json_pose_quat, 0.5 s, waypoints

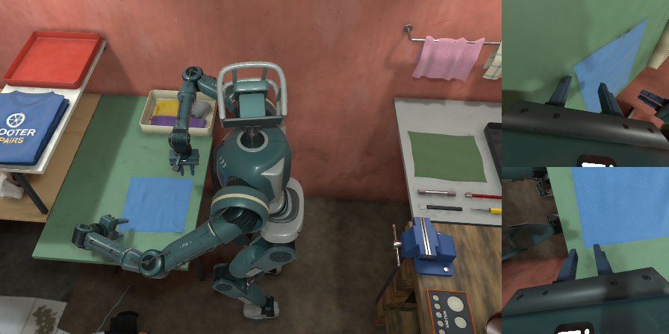R 307 -107 891, 0 0 -100, 99 11 0, 31. L 525 138 833, -31 -60 -74, -33 -66 67, 50. Base. Camera -63 914 2274, 7 -61 -79, -100 -9 -1
{"right": {"position": [0.307, -0.107, 0.891], "rotation": [0.001, 0.667, 0.745, -0.001], "gripper": 0.031}, "left": {"position": [0.525, 0.138, 0.833], "rotation": [0.351, 0.907, -0.216, -0.085], "gripper": 0.050}, "base": [0.000, 0.000, 0.000]}

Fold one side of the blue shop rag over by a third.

{"right": {"position": [0.308, -0.107, 0.892]}, "left": {"position": [0.516, 0.152, 0.868], "rotation": [0.349, 0.908, -0.216, -0.085]}}
